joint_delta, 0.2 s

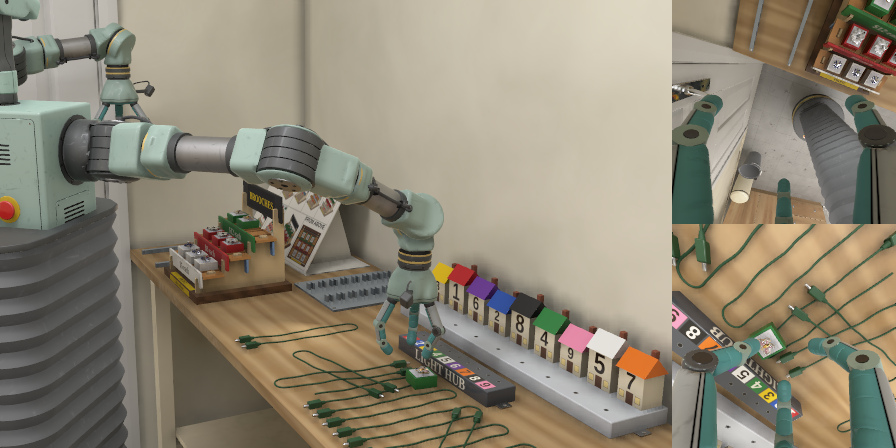R joints 73 110 -106 76 -95 74 58, 115 -742 67, -2 3 -100, 47 88 2, 62, tips 0 -39 146, 34 20 147, -34 20 147. L joints 111 7 -103 49 -108 119 -89, 613 70 340, 0 0 -100, 0 -100 0, 142, tips 0 82 147, 71 -41 147, -71 -41 147. Torso joints 442. Base. Camera -1372 -969 666, 94 23 -24, 24 -97 1

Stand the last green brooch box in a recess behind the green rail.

R512490464461526480470501t500500500i500500500m500500500 L500500500499500500499500 B500500500
